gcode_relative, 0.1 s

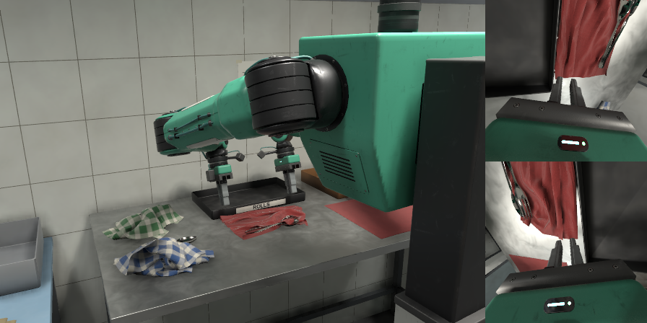R 630 -176 67, -35 3 -94, 93 -7 -35, 16. L 655 81 67, -33 2 -94, -94 9 33, 16. Base. Camera -508 642 567, 85 -46 -27, -48 -87 -3

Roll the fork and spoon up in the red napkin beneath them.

T1 G91 G1 X-6.9 Y6.3 Z0.0 A-0.1 B-1.1 C0.5 S11.9
T2 G91 G1 X-3.5 Y2.0 Z0.1 A0.2 B-0.7 C0.0 S24.2
